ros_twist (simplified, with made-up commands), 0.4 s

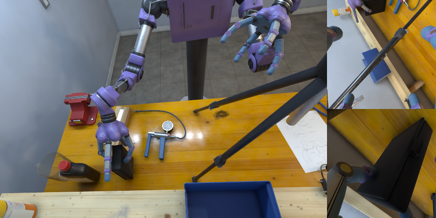R 821 -448 157, 67 2 -74, -4 100 0, 35, tips 0 -25 178, 136 0 166, 0 29 178, -139 0 164. L 553 103 409, 60 -63 -49, -66 -5 -75, 188, tips 0 104 178, 104 0 179, 0 -104 179, -104 0 179. Camera 1064 -162 895, -54 -9 -84, 4 99 -14

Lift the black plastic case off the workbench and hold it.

right_twist: {linear: {x: -0.014, y: 0.001, z: 0.082}, angular: {x: 0.00, y: 0.00, z: 0.00}}
right_gripper: {position: 0.019}
right_thumb: {thumb_x: 0.000, thumb_y: 0.000, thumb_z: 0.000}
right_index: {index_x: -0.015, index_y: 0.000, index_z: 0.011}
right_middle: {middle_x: 0.000, middle_y: 0.000, middle_z: 0.000}
right_ring: {ring_x: 0.020, ring_y: 0.000, ring_z: 0.012}
left_twist: {linear: {x: 0.000, y: 0.000, z: 0.000}, angular: {x: 0.00, y: 0.00, z: 0.00}}
left_gripper: {position: 0.188}
left_thumb: {thumb_x: 0.000, thumb_y: 0.000, thumb_z: 0.000}
left_index: {index_x: 0.000, index_y: 0.000, index_z: 0.000}
left_middle: {middle_x: 0.000, middle_y: 0.000, middle_z: 0.000}
left_ring: {ring_x: 0.000, ring_y: 0.000, ring_z: 0.000}
